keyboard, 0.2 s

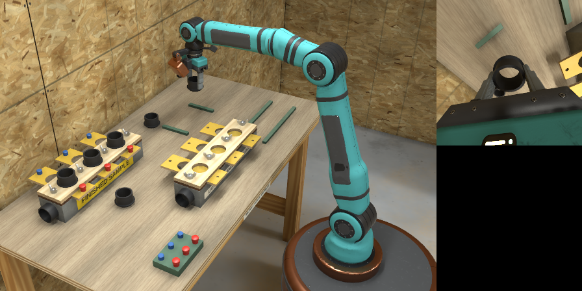R -99 986 1919, 0 100 -1, 64 0 -77, 57. Base. Camera 1157, 0 56 83, 100 1 0

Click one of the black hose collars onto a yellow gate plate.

> d24 s40 e1 x10
